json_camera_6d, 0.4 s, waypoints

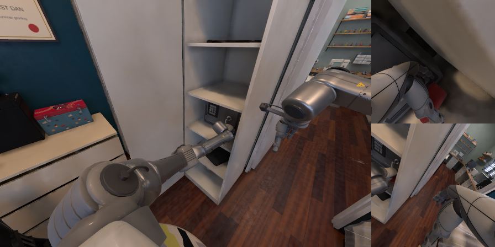R 370 70 499, 0 84 54, 71 -38 59, 104, tips 9 -10 133, 25 112 135, 7 113 135, -11 113 131. L 335 100 979, 13 62 78, -73 59 -35, 92, tips 10 3 134, 25 -105 135, 6 -106 135, -11 -106 132. Camera 1409, 0 -84 -54
{"right": {"position": [0.370, 0.070, 0.499], "rotation": [-0.700, -0.385, 0.602, 0.714, -0.381, 0.587], "gripper": 0.104, "thumb": [0.009, -0.010, 0.133], "index": [0.025, 0.112, 0.135], "middle": [0.007, 0.113, 0.135], "ring": [-0.011, 0.113, 0.131]}, "left": {"position": [0.335, 0.100, 0.979], "rotation": [0.671, 0.522, -0.526, -0.730, 0.590, -0.346], "gripper": 0.092, "thumb": [0.010, 0.003, 0.134], "index": [0.025, -0.105, 0.135], "middle": [0.006, -0.106, 0.135], "ring": [-0.011, -0.106, 0.132]}}

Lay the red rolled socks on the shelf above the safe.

{"right": {"position": [0.370, 0.070, 0.499], "rotation": [-0.700, -0.386, 0.601, 0.714, -0.381, 0.587], "gripper": 0.104, "thumb": [0.009, -0.010, 0.133], "index": [0.025, 0.112, 0.135], "middle": [0.007, 0.113, 0.135], "ring": [-0.011, 0.113, 0.131]}, "left": {"position": [0.335, 0.106, 0.993], "rotation": [0.672, 0.524, -0.524, -0.729, 0.591, -0.344], "gripper": 0.080, "thumb": [0.011, -0.005, 0.134], "index": [0.025, -0.097, 0.135], "middle": [0.006, -0.099, 0.135], "ring": [-0.011, -0.100, 0.132]}}
